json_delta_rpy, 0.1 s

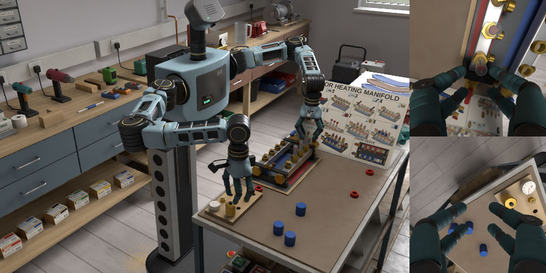R 465 -356 173, 0 0 -100, -84 54 0, 30, tips 19 -23 131, 19 23 131, -19 23 131, -19 -23 131. L 449 202 135, 0 0 -100, -96 -27 0, 31, tips 18 23 131, 19 -24 131, -19 -23 131, -19 22 131. Base. Camera 996 -1211 889, -54 71 -46, 80 60 -2

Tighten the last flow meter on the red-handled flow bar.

{"left": {"position": {"x": -1.6, "y": -1.5, "z": -5.2}, "rotation": {"roll": -0.1, "pitch": 0.2, "yaw": 5.7}}}
